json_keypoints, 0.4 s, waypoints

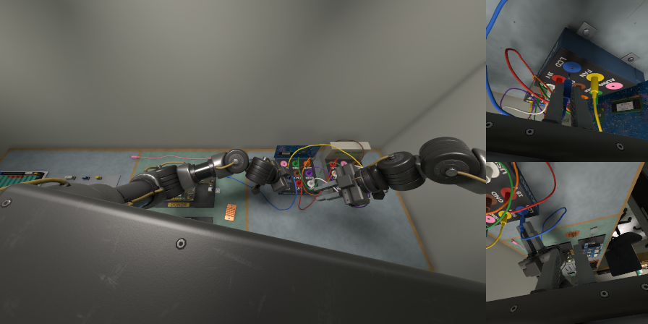R 356 -188 214, -13 63 -77, -98 -20 0, 21. L 442 -103 94, 31 -56 -77, 87 49 0, 12. Base. Head 12 60. Camera 115 13 758, 49 10 -87, 20 -98 0
{"right": {"points": [371.2, -263.9, 306.2, 375.6, -184.3, 214.1, 335.7, -192.5, 214.2]}, "left": {"points": [404.7, -35.7, 186.5, 456.1, -94.9, 94.3, 428.5, -110.4, 94.4]}, "base": [0.0, 0.0, 0.000], "head": [0.202, 1.050]}

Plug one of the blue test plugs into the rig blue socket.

{"right": {"points": [370.6, -264.0, 306.2, 375.7, -184.6, 214.0, 335.7, -192.2, 214.3]}, "left": {"points": [407.2, -36.8, 183.7, 453.5, -98.9, 91.5, 436.1, -108.7, 91.6]}, "base": [-0.2, 0.0, 0.001]}
